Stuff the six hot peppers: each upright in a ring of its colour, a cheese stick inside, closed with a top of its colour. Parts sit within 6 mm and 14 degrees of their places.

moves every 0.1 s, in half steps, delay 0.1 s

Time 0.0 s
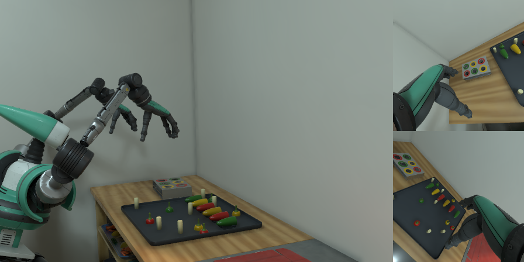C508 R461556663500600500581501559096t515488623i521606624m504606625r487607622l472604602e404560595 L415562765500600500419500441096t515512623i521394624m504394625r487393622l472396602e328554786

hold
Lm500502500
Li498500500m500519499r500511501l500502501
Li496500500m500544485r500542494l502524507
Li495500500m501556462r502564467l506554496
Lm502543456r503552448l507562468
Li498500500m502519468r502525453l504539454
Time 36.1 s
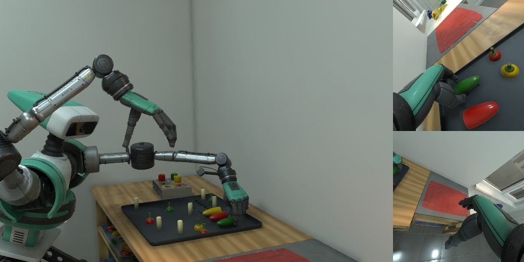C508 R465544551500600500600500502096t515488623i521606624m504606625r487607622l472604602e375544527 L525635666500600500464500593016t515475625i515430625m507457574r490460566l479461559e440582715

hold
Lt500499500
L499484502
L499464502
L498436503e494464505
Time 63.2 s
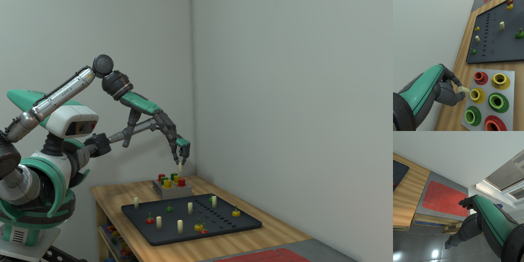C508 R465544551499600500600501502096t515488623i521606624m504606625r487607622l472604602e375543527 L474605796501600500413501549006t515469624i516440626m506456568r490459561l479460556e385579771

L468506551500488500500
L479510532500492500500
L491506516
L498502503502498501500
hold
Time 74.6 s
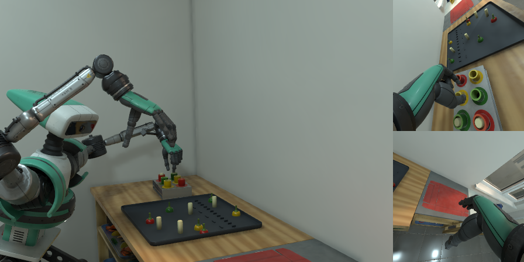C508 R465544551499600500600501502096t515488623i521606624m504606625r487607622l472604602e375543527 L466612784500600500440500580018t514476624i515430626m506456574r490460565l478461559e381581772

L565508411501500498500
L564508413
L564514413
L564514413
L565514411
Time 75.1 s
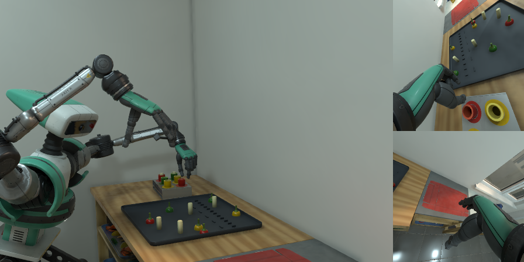C508 R465544551500600500600500502096t515488623i521606624m504606625r487607622l472604602e375543527 L483614762500600501440499580018t514476624i515430626m506456574r490460566l478461559e390580769

L565514411e557496477
L564514413
L564514413
L563512414
L557514422
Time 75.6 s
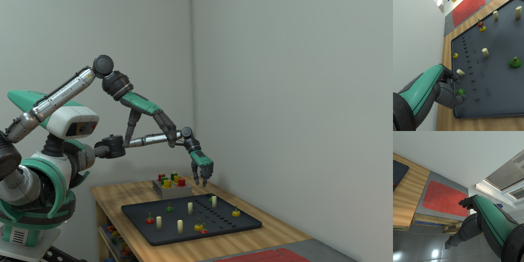C508 R465544551499600500600501502096t515488623i521606624m504606625r487607622l472604602e375544527 L500618740500600501440499580018t514476624i515430626m506456574r490460566l478461559e405580763

L548512434
L535508452
L522504469
L509502487
hold
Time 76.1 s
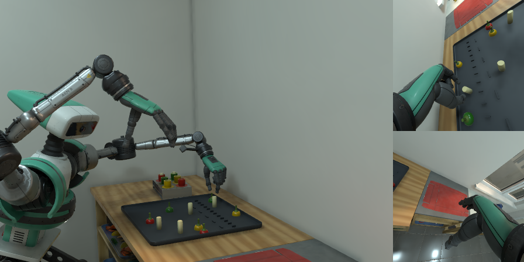C508 R465544551499600500600501502096t515488623i521606624m504606625r487607622l472604602e375544527 L511621725500600500440500580018t514476624i515430626m506456574r490460566l478461559e416581755

hold
hold
hold
L500510500
L500520500
L500528500
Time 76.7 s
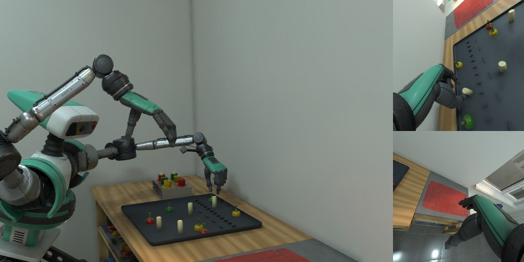C508 R465544551500600500600500502096t515488623i521606624m504606625r487607622l472604602e375544527 L511623724500600500440500580018t514476624i515430626m506456574r490460566l478461559e417581755

L500526500t500497500i500505500e500502500
L500522500t501491500i501510500
L500514500t501492500i501508500
Lt501494499i501506498m500500499r500500499l501500499
L500502500t500499500i500504500m500500501r499500500l501500500
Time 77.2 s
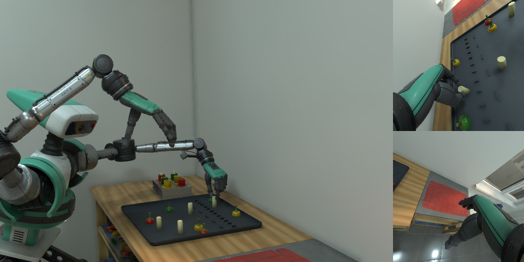C508 R465543551500600500600500502096t515488623i521606624m504606625r487607622l472604602e375543527 L511628724500600500440500580007t515469625i516438626m506456574r490460566l478461559e417582755

Lt500498499i500505499m500501500
Lt500496499i500506499m500501498r500499498l500500499
Lt500495499m500500497r500500497l500500498
Lt500494499m500500497l500500497
L499498502t500495499m500500497r500500497
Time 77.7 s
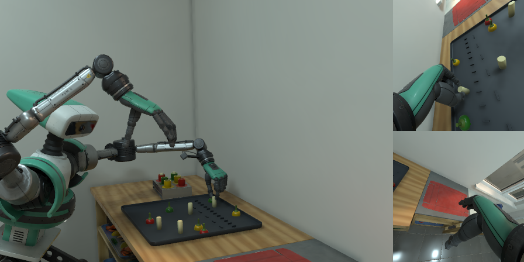C508 R465544551499600500600501502096t515488623i521606624m504606625r487607622l472604602e375543527 L511628724500600500440500580006t515469624i516440626m506456572r490460563l479461558e416583755

L499484502m500500497r500499498l500499498
L495468506
L483454530
L467450555
L455450579
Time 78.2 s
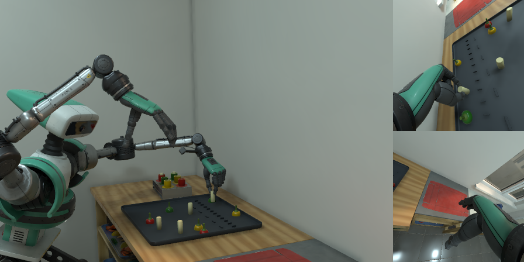C508 R465544551499600500600501502096t515488623i521606624m504606625r487607622l472604602e375543527 L509622728500600501440500580006t515469624i516440626m506456569r490459561l478460555e415581756

L447454593499500502500
L444460598
L442462599e453488527
L442466599e458486524
L441470601
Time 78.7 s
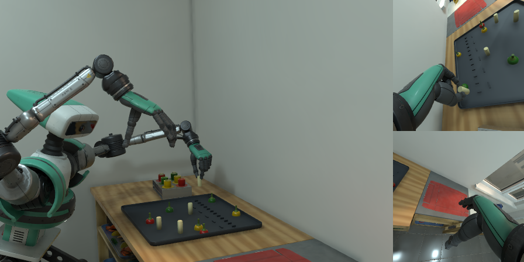C508 R465544551499600500600501502096t515488623i521606624m504606625r487607622l472604602e375543527 L497612749500600500440500580006t515469624i516440626m506456569r490459561l478460555e403579764

L441474601
L443476602
L443480602
L441486601
L448494591
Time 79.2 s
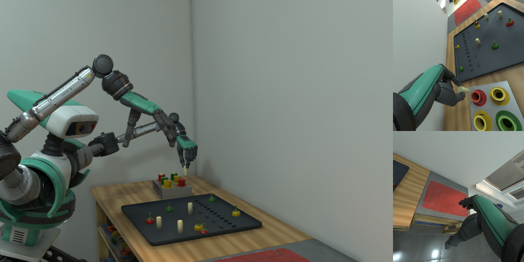C508 R465543551500600500600500502096t515488623i521606624m504606625r487607622l472604602e375543527 L480605777500600500440500580006t515469624i516440626m506456569r490459561l478460555e395578768

L455502579
L468508554
L480510535
L491506516
hold
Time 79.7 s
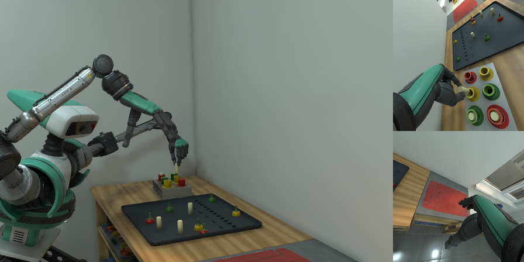C508 R465543551500600500600500502096t515488623i521606624m504606625r487607622l472604602e375543527 L471606792500600500440500580006t515469624i516440626m506456569r490459561l478460555e394577768

hold
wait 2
L501512498
L502526497
L501536498
L501540498
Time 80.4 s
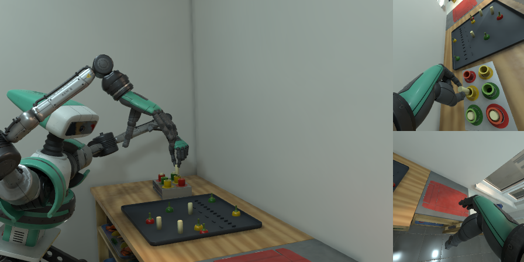C508 R465544551500600500600500502096t515488623i521606624m504606625r487607622l472604602e375543527 L472609792500600500440500580006t515469624i516440626m506456569r490459561l478460555e394578768

L500538500
L500532500t500497499i500503499
L500520500t500499500i500501500
L500512500t500501500i500499500
Lt500501500i500499500
